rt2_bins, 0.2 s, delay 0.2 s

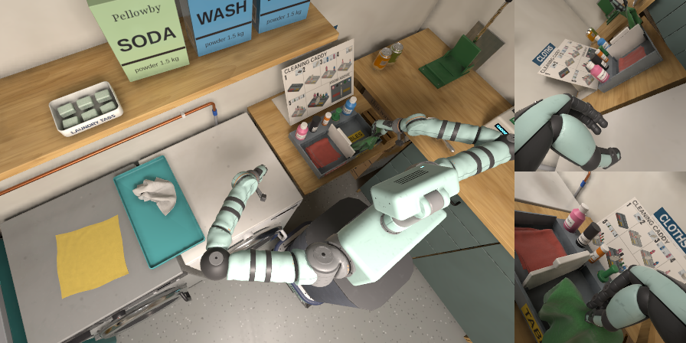R 309 -404 157, 2 1 -100, 98 18 2, 0, tips 12 30 105, 18 41 105, 4 42 106. L 438 152 161, 4 -8 -100, -42 90 -8, 30, tips 13 -18 104, 18 -60 105, 3 -61 105. Base. Camera 132 453 1234, 29 -26 -92, -59 -80 4

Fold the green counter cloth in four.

0 128 129 128 128 128 128 254 128 128 128 128 128 128 128 128 128 128 128 128 128 128 128 159 128 128 128 128 128 128 128 128 128 128 128 128
